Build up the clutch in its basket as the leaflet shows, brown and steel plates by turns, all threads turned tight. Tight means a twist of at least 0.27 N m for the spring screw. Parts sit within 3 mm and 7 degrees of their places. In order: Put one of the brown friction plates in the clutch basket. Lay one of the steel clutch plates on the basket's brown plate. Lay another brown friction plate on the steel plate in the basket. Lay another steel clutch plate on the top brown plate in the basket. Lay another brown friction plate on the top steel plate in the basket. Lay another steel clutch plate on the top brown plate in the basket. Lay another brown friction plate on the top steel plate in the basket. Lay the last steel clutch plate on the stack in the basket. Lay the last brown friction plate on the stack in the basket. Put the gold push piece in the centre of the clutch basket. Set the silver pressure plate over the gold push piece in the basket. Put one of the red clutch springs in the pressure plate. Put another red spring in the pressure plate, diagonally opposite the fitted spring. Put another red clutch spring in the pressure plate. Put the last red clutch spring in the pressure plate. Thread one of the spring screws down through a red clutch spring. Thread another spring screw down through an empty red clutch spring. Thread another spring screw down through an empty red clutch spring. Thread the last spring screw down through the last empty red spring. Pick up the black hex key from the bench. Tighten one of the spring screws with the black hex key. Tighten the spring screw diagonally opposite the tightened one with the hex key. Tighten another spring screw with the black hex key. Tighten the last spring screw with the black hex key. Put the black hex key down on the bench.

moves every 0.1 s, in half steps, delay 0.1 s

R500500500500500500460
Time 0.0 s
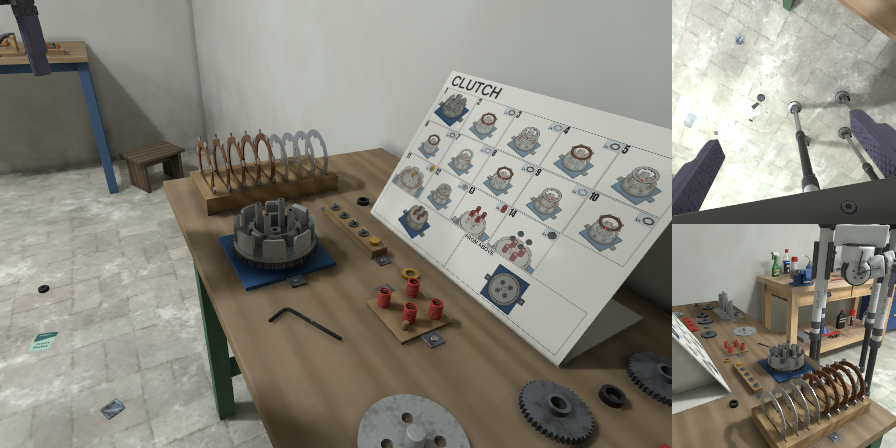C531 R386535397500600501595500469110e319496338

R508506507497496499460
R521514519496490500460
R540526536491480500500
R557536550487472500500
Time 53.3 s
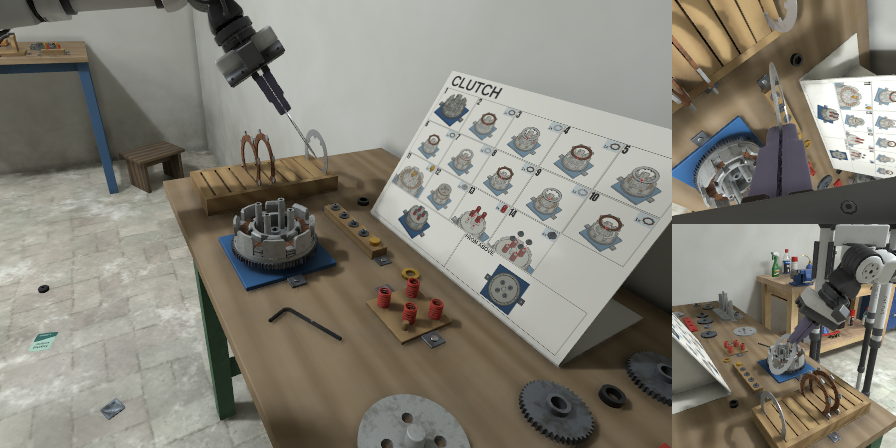C531 R479555427562578488578442524001e358520400

R487524435509514464500e433586456
R486526433508514462500e438596448
R485526436506514463500e447602444
R484528434506516463500e454610436
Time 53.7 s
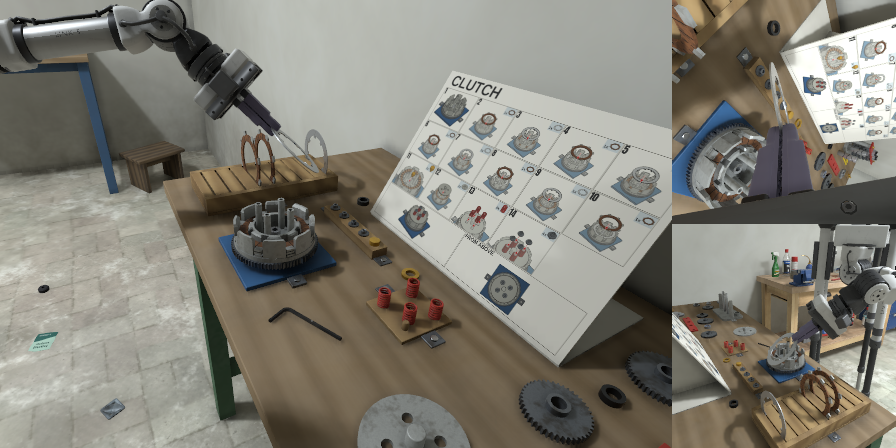C531 R476560414578560486562423513001e345538390

R484528432509516464500
R484530432509514464500
R484530432509514464500
R484534432509514464500
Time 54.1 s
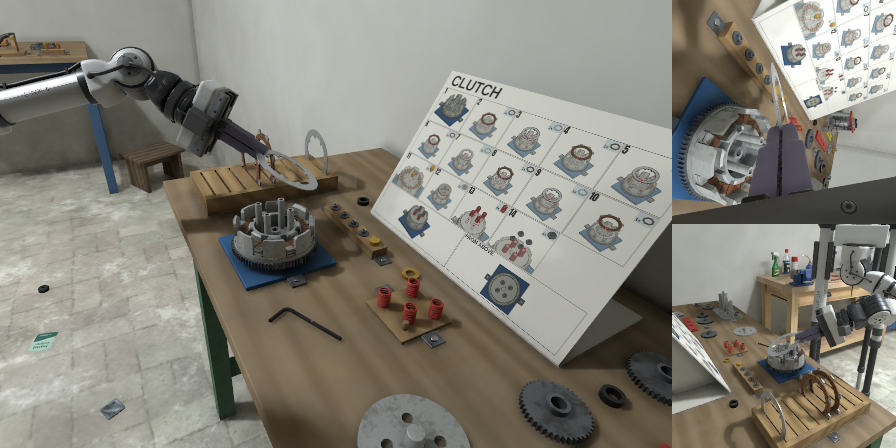C531 R472566401589540480541409503001e339562374

R484534434507514465500e500606399
R487528444505512470500e505582412
R489520461504510478500e508556436
R494512479504506489500
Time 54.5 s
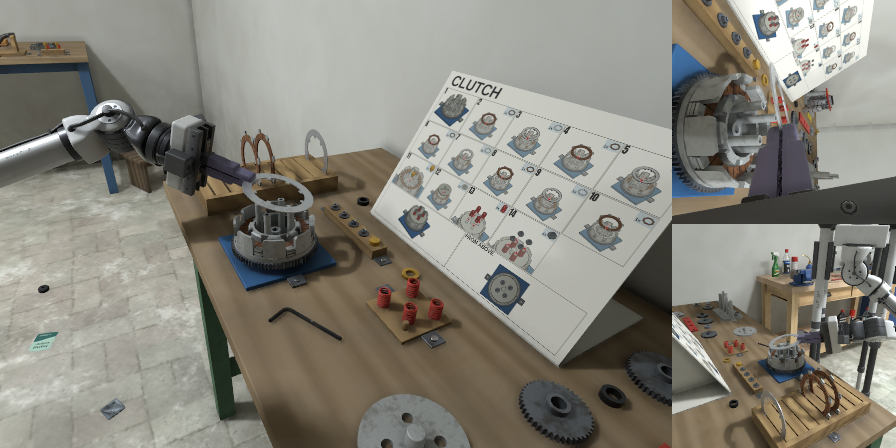C531 R470571389594522474521402496001e340580356

R498506492
hold
hold
hold
R500508500
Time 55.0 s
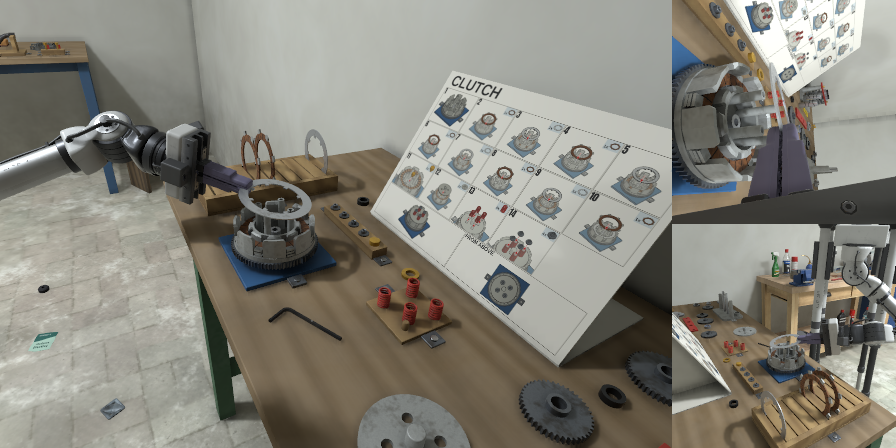C531 R470572388594521474520402495001e340580355

R498518501
R498526501501500497500
R498530501
R500528500
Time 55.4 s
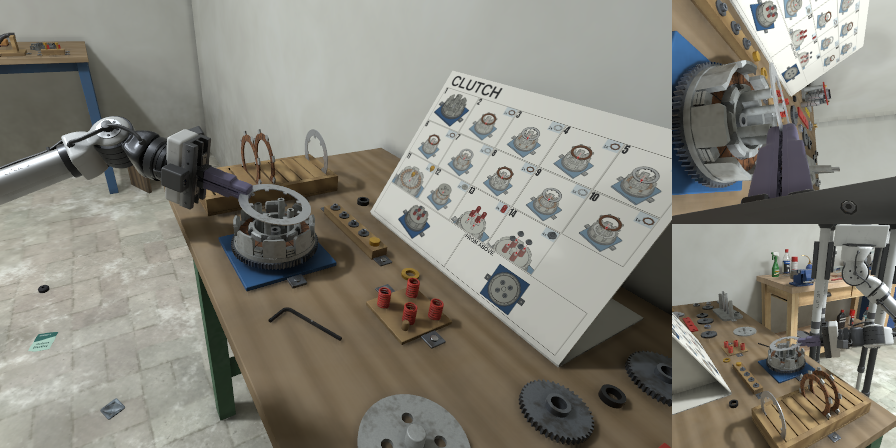C531 R469575389594520474519402494001e341583352

R500522500
R500516500
R500512500
hold
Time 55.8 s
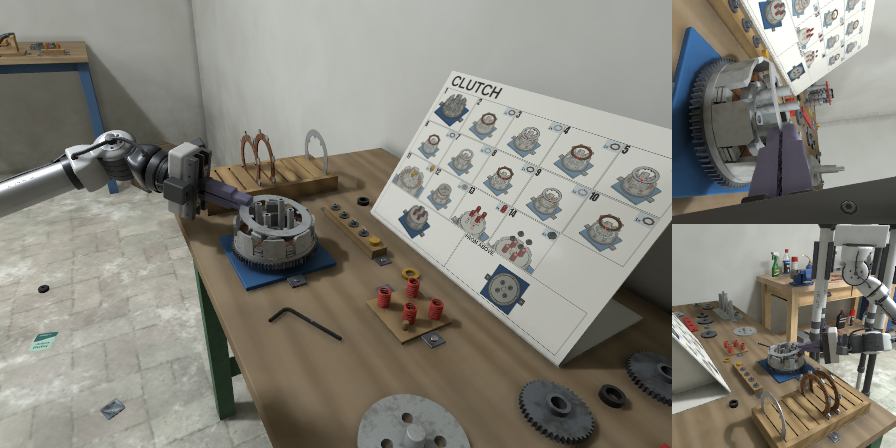C531 R469580388594520474519402494001e342584351

hold
hold
R500500500500500500511
hold
hold
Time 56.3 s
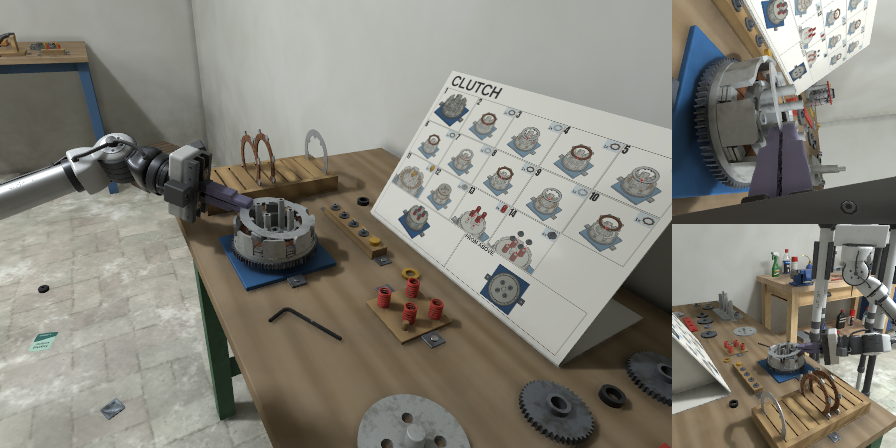C531 R469580388594520474519402494002e342584351

hold
R496498502
R490498503
R483496506
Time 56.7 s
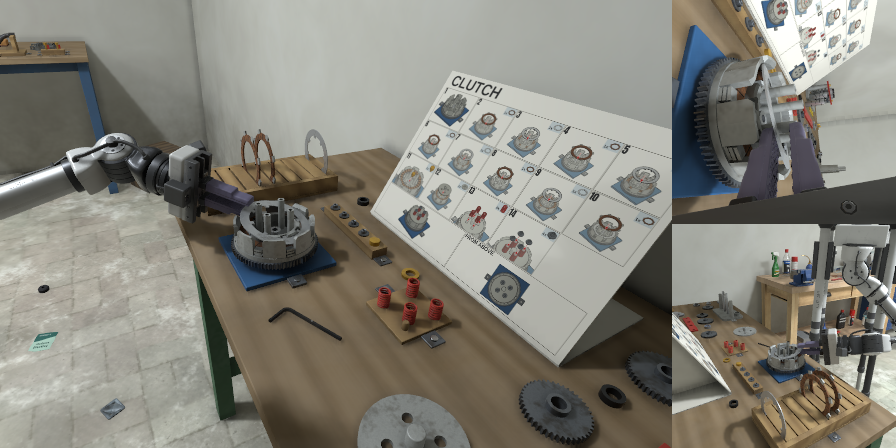C531 R469580389594520474519402494012e341584350

R476492510499500503500
R476486519497498508500
R480480532493496517500
R489474544488494526500
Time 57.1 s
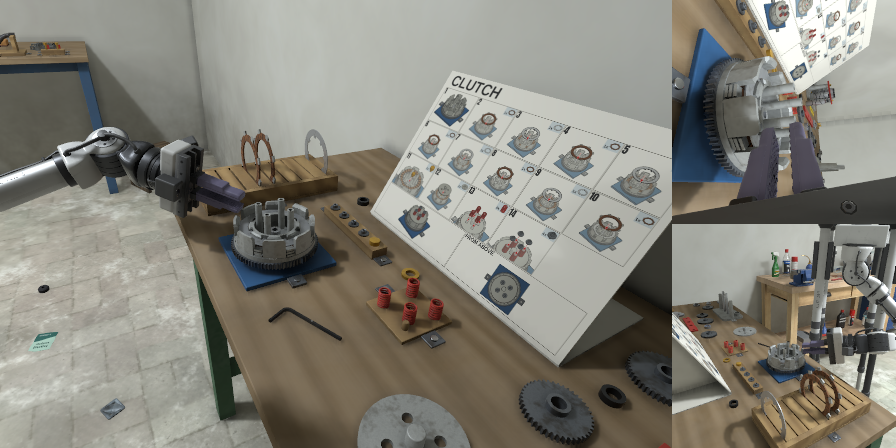C531 R465578391594523474523403496012e339580352

R493472553488490533500e479412582
R495472556489488535500e483400585
R493474557487488536500
R493476557487490536500
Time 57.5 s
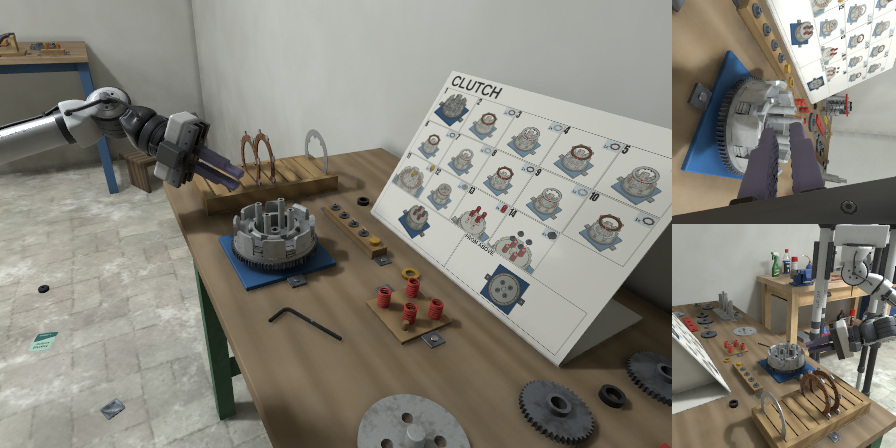C531 R463573402588542478544410506012e335561369

R495480556487490536500
R495482556487488536500
R492482555487488536500
R490484556487488536500
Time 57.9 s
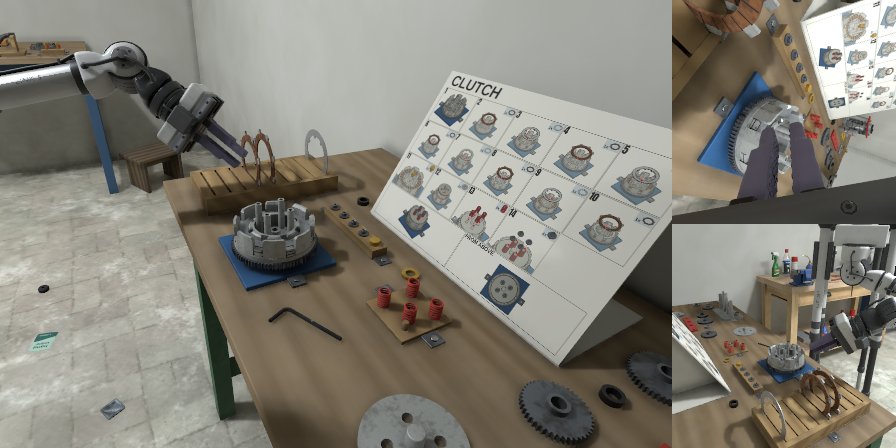C531 R462569413577561479564425518012e339543382

R492486555486490534500e535414552
R492488555486490534500
R491486554487490536500
R490488555489488535500
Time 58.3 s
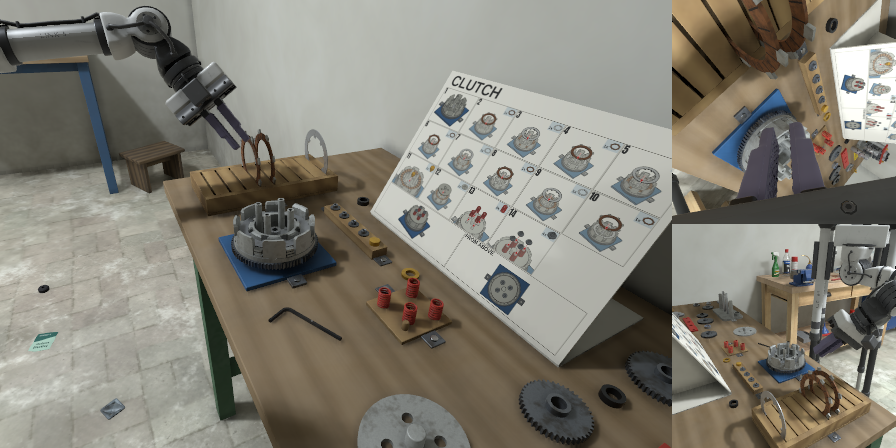C531 R460566424562575477578445529012e347527393

R490490555489488535500
R490492555487490536500
R491492554487490536500
R491496554487490536500e573448533
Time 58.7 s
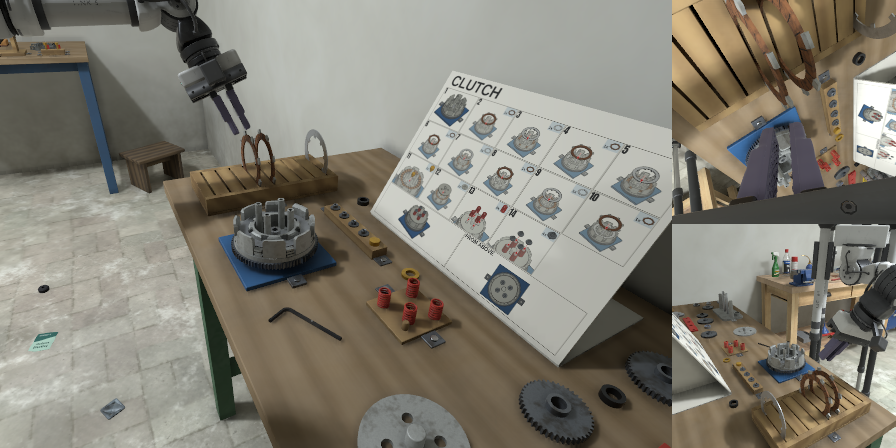C531 R458564435543586473586469540012e359515400

R491500554487488536500
R492508547488490533500
R494520537491492527500
R497530521494496519500
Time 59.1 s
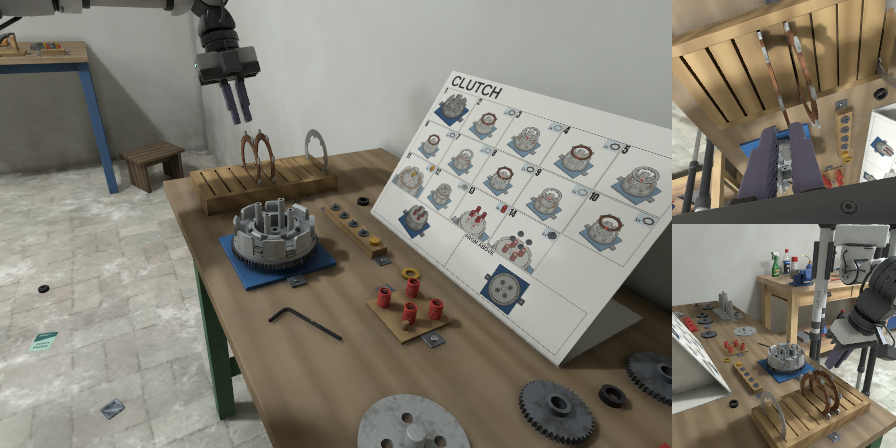C531 R456565445524592468588494548012e373510406

R502538504
R505540493
R506534490
R504520494
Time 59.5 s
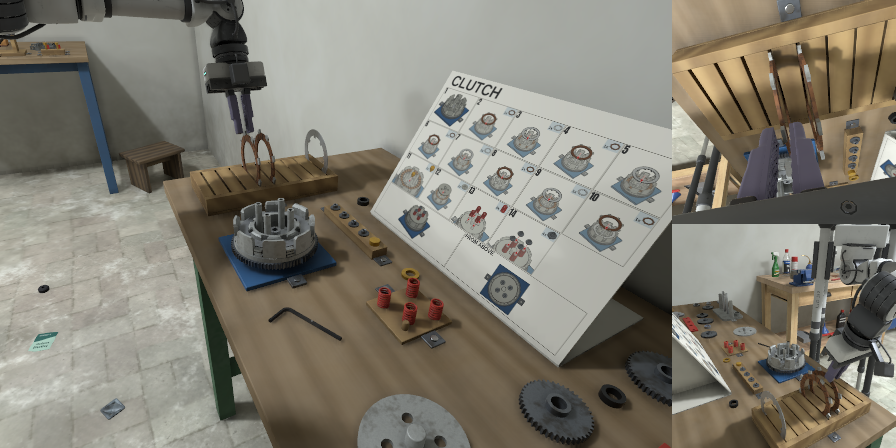C531 R457572446519592466587500549012e376513407

R501510497
hold
hold
hold
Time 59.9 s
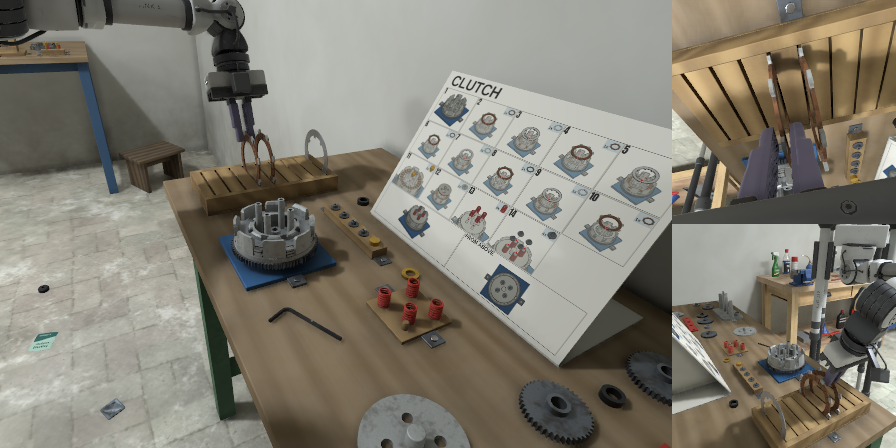C531 R457574446519592467587500549012e375514407

R502500499501500502488
hold
hold
hold
hold
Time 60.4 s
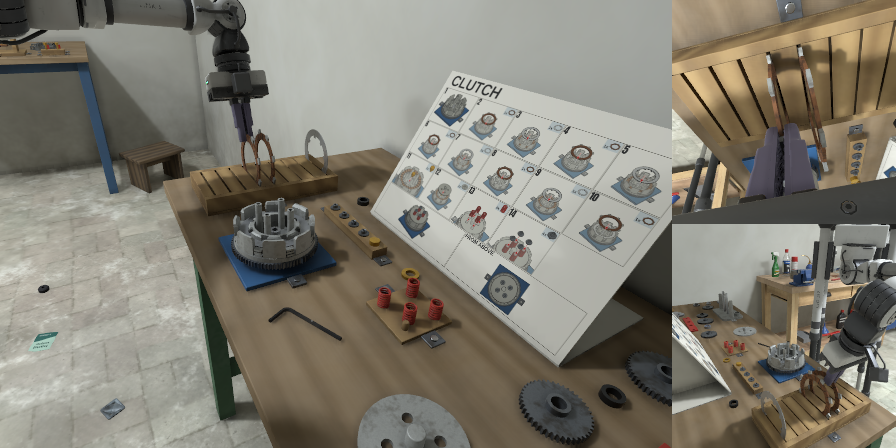C531 R457574446518593467587500549003e376513407

R500498500
R500490500
R500478500e501480497
R500462500
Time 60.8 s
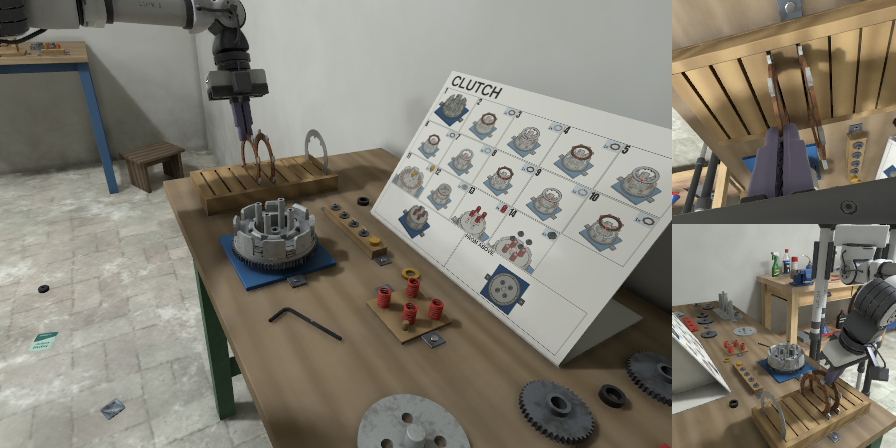C531 R457572446518593467587500549002e376512407

R500448500
R500428500
R499412498
R500402496502500499500e501452488
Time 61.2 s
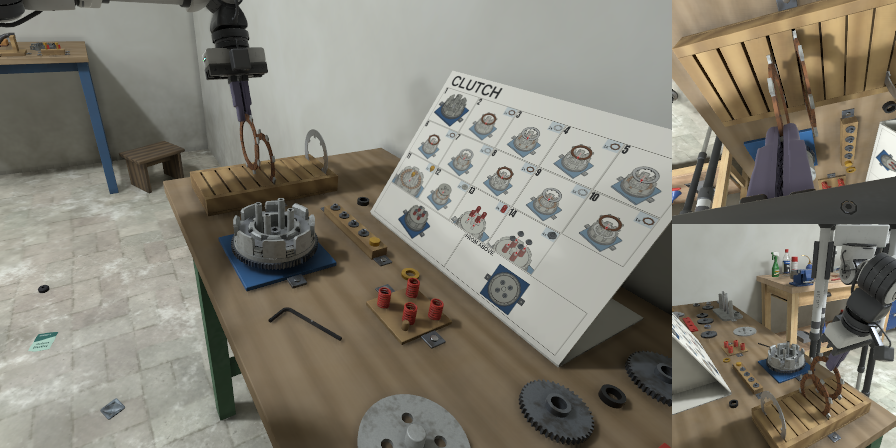C531 R457559446518593467587500549002e376506406

R504404489504502494500e495452487
R506424477505504484500e473468482
R511448463508508476500
R512472453511510468500
